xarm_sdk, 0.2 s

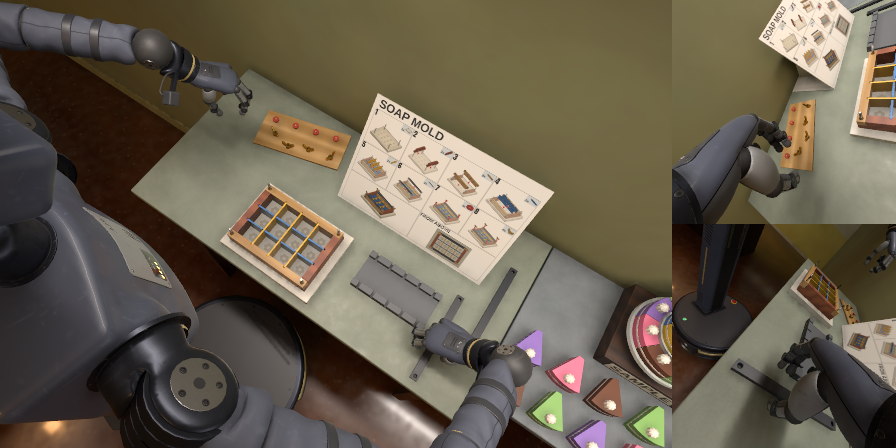R 438 -398 37, 0 1 -100, -25 97 1, 45, tips 15 16 125, 24 77 125, 6 77 125, -10 40 66, -22 39 59. L 441 300 202, 0 0 -100, -87 50 0, 37, tips 15 -21 125, 23 -72 126, 6 -73 125, -10 -40 66, -21 -39 60. Base. Camera 200 -334 1054, 25 28 -93, 75 -66 1
right.set_servo_cartesian([437.6, -398.0, 37.5, 179.4, 0.2, -165.7])
right.set_gripper_position(401)
right.move_thumb(15.3, 16.5, 124.6)
right.move_index(24.1, 76.6, 125.0)
right.move_middle(5.9, 77.0, 125.2)
right.move_ring(-10.2, 40.4, 65.8)
right.move_little(-21.6, 39.2, 59.1)
left.set_servo_cartesian([440.6, 300.3, 202.2, -179.8, 0.2, -120.1])
left.set_gripper_position(324)
left.move_thumb(15.2, -20.8, 124.9)
left.move_index(23.5, -72.1, 125.7)
left.move_middle(6.2, -72.6, 125.4)
left.move_ring(-9.5, -39.9, 66.2)
left.move_little(-20.9, -39.4, 59.7)
base.move(0.0, 0.0, 0.0)

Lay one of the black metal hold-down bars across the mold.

right.set_servo_cartesian([438.4, -397.3, 33.4, 179.5, 0.2, -165.7])
right.set_gripper_position(323)
right.move_thumb(15.3, 21.0, 124.6)
right.move_index(24.0, 73.0, 125.0)
right.move_middle(5.9, 72.6, 125.2)
right.move_ring(-10.2, 41.1, 65.7)
right.move_little(-21.3, 39.2, 59.1)
left.set_servo_cartesian([440.6, 300.4, 202.2, -179.8, 0.2, -120.1])
left.set_gripper_position(323)
left.move_thumb(15.4, -21.0, 124.9)
left.move_index(23.4, -72.0, 125.7)
left.move_little(-21.5, -39.4, 59.0)
